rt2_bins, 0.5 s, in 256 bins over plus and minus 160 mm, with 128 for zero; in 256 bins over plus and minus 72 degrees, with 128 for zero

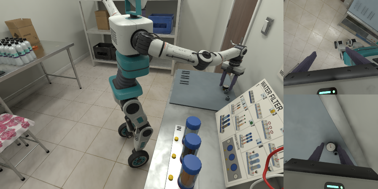R 614 -339 40, -2 0 -100, 20 -98 0, 58. L 223 298 377, 0 0 -100, 0 -100 0, 128. Base. Camera -235 -951 633, 27 76 -59, 93 -36 -3

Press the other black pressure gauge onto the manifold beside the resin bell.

0 128 128 132 128 128 128 254 128 128 128 128 128 128 0 128 128 128
